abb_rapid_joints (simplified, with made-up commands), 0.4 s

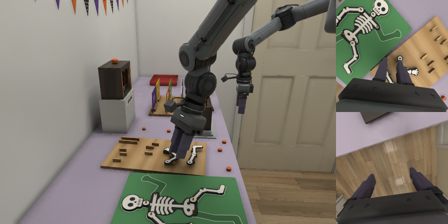R joints 71 4 -108 82 -68 -16 -47, 391 27 23, 0 1 -100, 57 -82 -1, 94. L joints 3 94 -48 110 -46 -30 1, 273 589 69, 9 33 -94, 97 -24 0, 27. Torso joints 574. Base. Camera -149 1039 441, 66 -65 -37, -70 -71 -1
T_ROB_R: MoveAbsJ [70.8,3.7,-108.1,82.1,-67.6,-16.4,-46.7], v10, fine, tool0;
T_ROB_R: g_MoveTo 94.0;
T_ROB_L: MoveAbsJ [3.1,94.5,-47.8,110.4,-46.1,-29.9,0.7], v10, fine, tool0;
T_ROB_L: g_MoveTo 27.0;
Set_torso [573.8];
Set_base [0.0,0.0,0.0];

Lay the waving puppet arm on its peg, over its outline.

T_ROB_L: MoveAbsJ [8.3,84.4,-41.8,103.0,-61.7,-32.1,10.0], v150, fine, tool0;
